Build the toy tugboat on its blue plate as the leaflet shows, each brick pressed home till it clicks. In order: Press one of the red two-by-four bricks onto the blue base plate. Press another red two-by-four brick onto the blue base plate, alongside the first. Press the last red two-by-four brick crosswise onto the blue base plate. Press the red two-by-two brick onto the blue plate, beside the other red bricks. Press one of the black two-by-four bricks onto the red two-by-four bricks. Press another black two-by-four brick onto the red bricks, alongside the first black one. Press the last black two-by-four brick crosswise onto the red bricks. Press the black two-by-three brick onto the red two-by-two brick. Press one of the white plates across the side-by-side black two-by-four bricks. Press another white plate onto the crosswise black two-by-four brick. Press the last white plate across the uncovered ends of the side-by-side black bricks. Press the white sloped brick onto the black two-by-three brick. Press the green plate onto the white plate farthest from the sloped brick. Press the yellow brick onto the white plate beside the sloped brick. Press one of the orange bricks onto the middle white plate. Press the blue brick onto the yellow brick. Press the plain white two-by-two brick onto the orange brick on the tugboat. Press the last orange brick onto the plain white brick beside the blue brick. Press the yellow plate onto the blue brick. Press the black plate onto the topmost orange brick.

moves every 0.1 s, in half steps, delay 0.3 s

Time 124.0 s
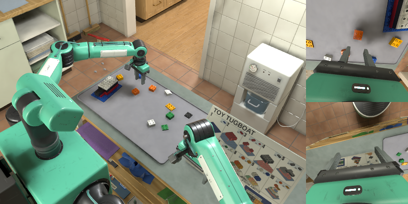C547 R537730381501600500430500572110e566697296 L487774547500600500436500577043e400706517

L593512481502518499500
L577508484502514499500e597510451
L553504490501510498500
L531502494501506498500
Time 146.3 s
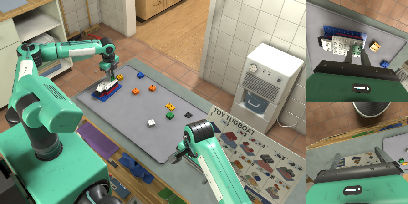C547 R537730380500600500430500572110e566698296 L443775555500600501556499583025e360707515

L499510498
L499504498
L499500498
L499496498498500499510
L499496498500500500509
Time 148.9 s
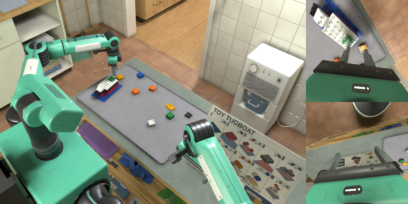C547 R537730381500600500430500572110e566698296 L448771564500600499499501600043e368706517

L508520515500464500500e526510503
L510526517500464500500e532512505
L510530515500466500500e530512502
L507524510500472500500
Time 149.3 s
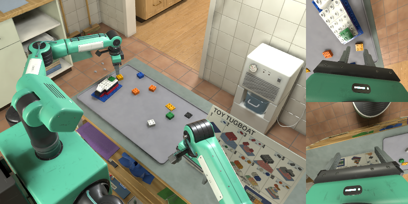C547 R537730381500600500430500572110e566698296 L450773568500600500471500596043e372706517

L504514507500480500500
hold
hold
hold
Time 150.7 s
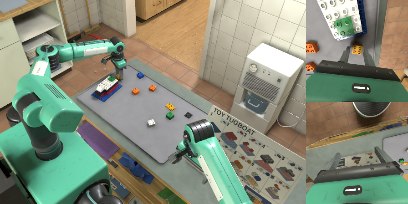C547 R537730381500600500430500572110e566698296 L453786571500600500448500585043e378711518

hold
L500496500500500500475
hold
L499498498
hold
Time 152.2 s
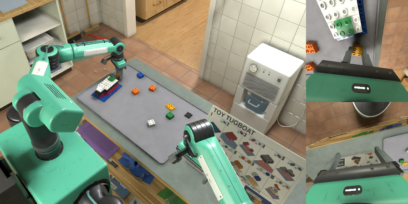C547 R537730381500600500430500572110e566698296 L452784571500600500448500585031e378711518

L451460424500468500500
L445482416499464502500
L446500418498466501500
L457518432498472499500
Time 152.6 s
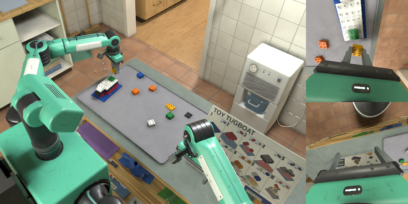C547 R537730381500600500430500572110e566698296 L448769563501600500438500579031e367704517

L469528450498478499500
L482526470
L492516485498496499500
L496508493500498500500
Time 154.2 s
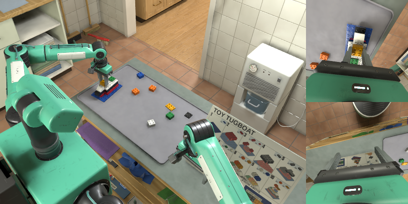C547 R537730381500600500430500572110e566698296 L435773542500600500418500557031e348706511

L499502498
L499504498
L499508498
L499514498
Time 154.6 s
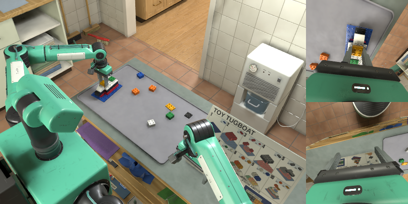C547 R537730381500600500430500572110e566698296 L434774542500600500418500557031e347706511

L499518498
L499518498
hold
hold
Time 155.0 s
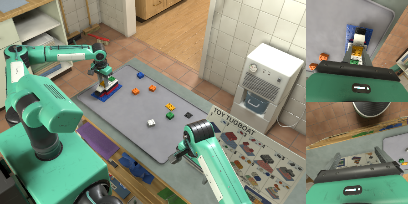C547 R537730380500600500430500572110e566698296 L434775542501600501418500557031e347707511

L499510498
L499504498
L499500498
L499496498500500500510
hold
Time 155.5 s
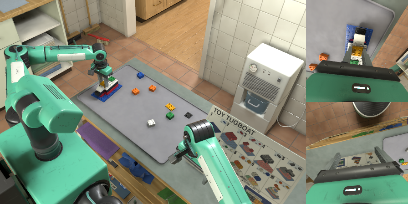C547 R537730381500600500430500572110e566698297 L434775542500600500418500557031e348707511

hold
hold
L498490499
L500482500e506492500
L509472498e513484504
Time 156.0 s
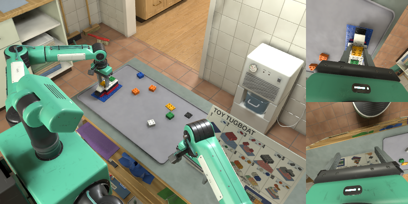C547 R537730381500600500430500572110e566698296 L434775542500600500418500557041e347707511

L521466498500504500503e523486508
L542472497500508500500
L563484497500512500500
L584500497500516500500
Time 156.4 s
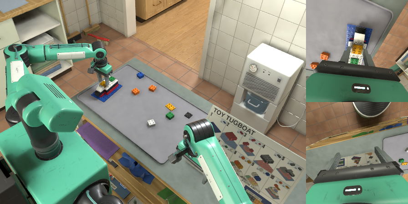C547 R537730381501600500430500572110e566698296 L435772542500600500418500557041e348705511

L597514496500518500500
L603526496500518500500
L603534496500518500500
L590536497500516500500e597512509
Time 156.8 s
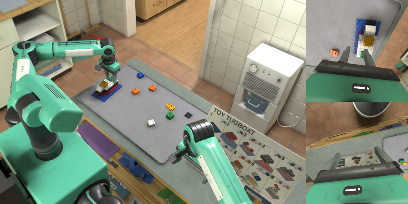C547 R537730381501600500430500572110e566698296 L448768542500600500423500564044e359704515

L574534496502514499500
L551524498502510499500
L530514498501506498500
L513504499
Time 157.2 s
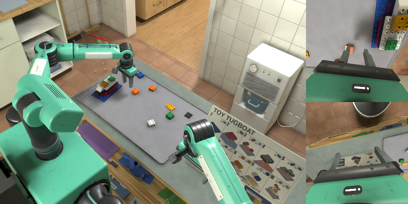C547 R537730381500600500430500572110e566698296 L469776542499600499432500573044e381707518

hold
hold
hold
hold
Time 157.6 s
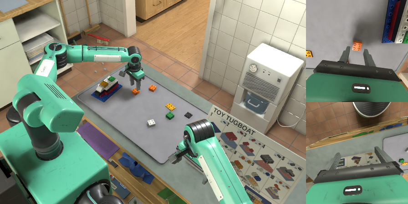C547 R537730381500600500430500572110e566698296 L478779542500600500436500577044e389709518

hold
hold
L496498499
hold
L498498499
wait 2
L499506498
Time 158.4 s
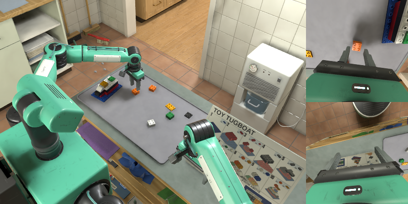C547 R537730381500600500430500572110e566698296 L477779542500600500436500577044e388709518

L499514498
L499526498
L499534498
L498530499
L498520499
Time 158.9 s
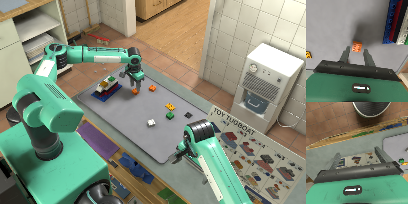C547 R537730381500600500430500572110e566698296 L477782542500600500436500577044e389709518

hold
hold
L500498500500500500475
hold
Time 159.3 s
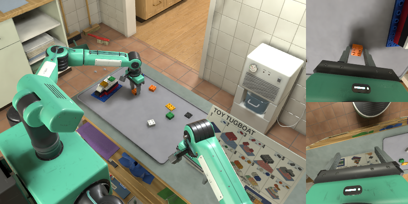C547 R537730381500600500430500572110e566698296 L477788542500600500436500577044e389712518

hold
hold
hold
hold
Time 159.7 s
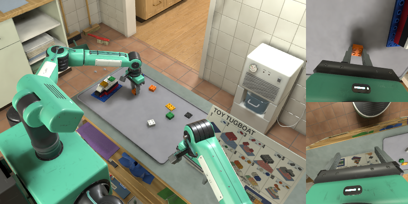C547 R537730381500600500430500572110e566698296 L477788542500600500436500577031e390713518

L492494500500498500500
L485486500
L472472504500494500500
L459460507500492500500e462478502
Re499494502 L443446509500490500500e450472500
L435438511500488500500e440476498
L428436513500486500500e435476494
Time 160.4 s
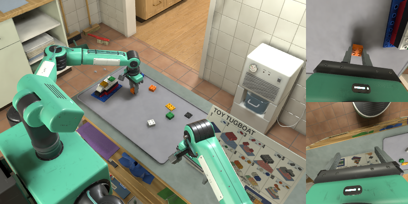C547 R537730381500600500430500572110e566698296 L475785542500600500434500575031e387711518

L423446514500484500500e436480492
L423454516500484500500
L425468514499486502500
L434482512499488502500
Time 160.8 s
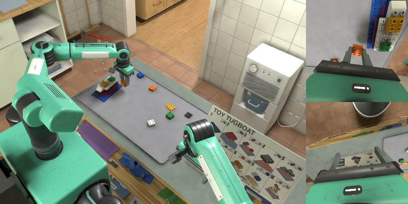C547 R537730381500600500430500572110e566697296 L461773545500600500428500569031e373706518

L445492509500488500500
L459504505500492500500
L472510504500494500500
L485512502
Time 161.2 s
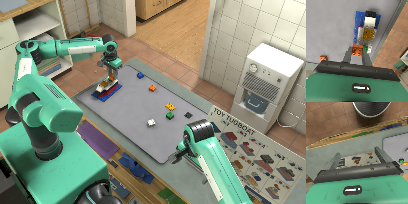C547 R537730381500600500430500572110e566697296 L446766548500600500421500561031e359703515

L494508500
L498504499
L499500498
hold
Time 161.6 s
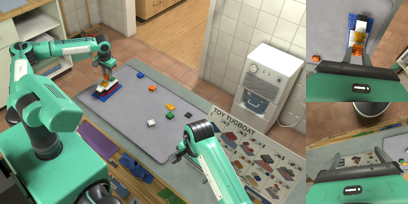C547 R537730381500600500430500572110e566697296 L439768549500600500418500557031e354704513

hold
hold
hold
hold
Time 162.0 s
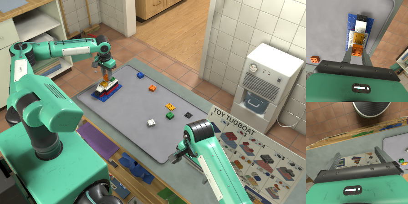C547 R537730381500600500430500572110e566697296 L439769549500600500418500557031e353705513

L501496498
hold
L501498498
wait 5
L499504498
L499512496
L499514496
L499512498
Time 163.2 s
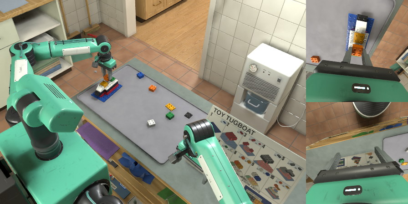C547 R537730381500600500430500572110e566697296 L439769549500600500418500557031e354705513

L497510497
L497508495
L499506496
L499506498
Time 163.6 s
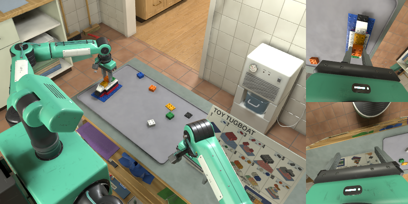C547 R537730381500600500430500572110e566697296 L439772549500600500418500557031e354706513

hold
L499502498
hold
L499502498
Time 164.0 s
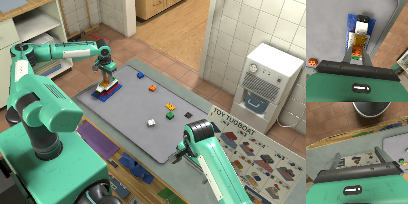C547 R537730381500600500430500572110e566697296 L439774549500600500418500557031e354706513

L499508498
L499514498
L499518498
L499518498
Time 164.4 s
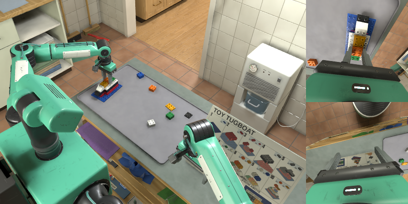C547 R537730381500600500430500572110e566697296 L439774549500600500418500557031e354706513

L499518498
hold
hold
L499510498
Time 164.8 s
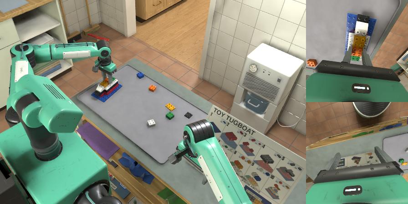C547 R537730380500600500430500572110e566697296 L439775549500600501418500557031e354707513

L499504498
L499500498
L499496498498500499510
hold
hold
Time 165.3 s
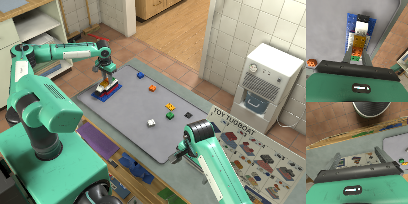C547 R537730381500600500430500572110e566697296 L439775549500600501418500557031e354707513

hold
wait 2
L500490500
Re501502502 L500482500e508488502
L506472502
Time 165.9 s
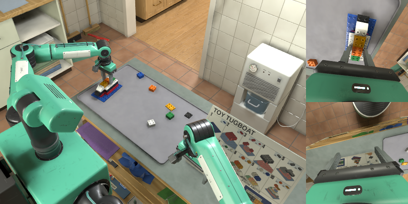C547 R537730381500600500430500572110e566697296 L439775549500600500418501557041e354707513

L514468508502502501503
L532478519502506501500
L550490531500510500500
L568498540500514500500
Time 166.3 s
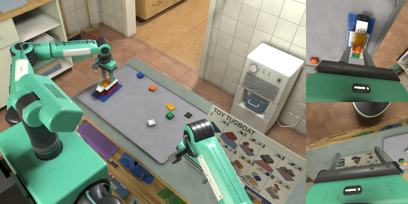C547 R537730381500600500430500572110e566697296 L440771549500600500418500557041e354705513

L580502548500516500500
L585510551500516500500e615504514
L587520552502516501500e617508506
L587526552502516499500e627516501
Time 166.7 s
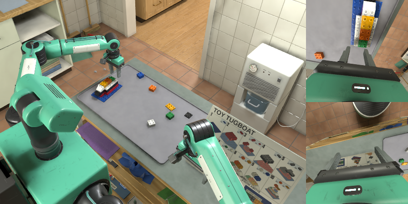C547 R537730381500600500430500572110e566697296 L452769557500600500423500564044e366705516

L585532551502516499500
L574530546502514499500
L560524538502512499500
L540516526502508499500
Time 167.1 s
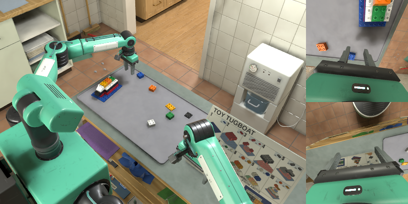C547 R537730381501600500430500572110e566697296 L470774569500600499431501572044e390707518

L523510515
L509504507502502501500
hold
hold
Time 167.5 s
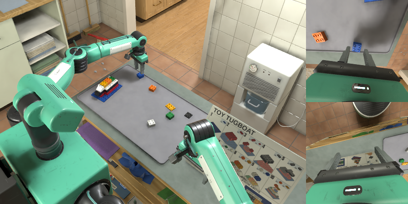C547 R537730381500600500430500572110e566697296 L482779576500600499437501577044e412712514

hold
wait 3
L497498497
hold
hold
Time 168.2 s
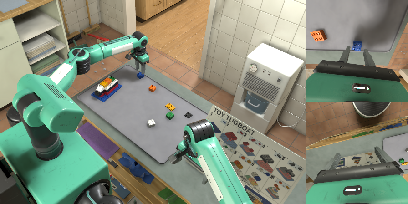C547 R537730381500600500430500572110e566697296 L483780577500600500437500578044e416712513

hold
L497504497
L495514496
L495526496
L497534497
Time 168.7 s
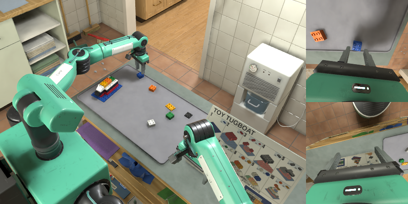C547 R537730381500600500430500572110e566697296 L483780577500600500437500578044e415712513

L499530498
L499520498
L499508498
hold
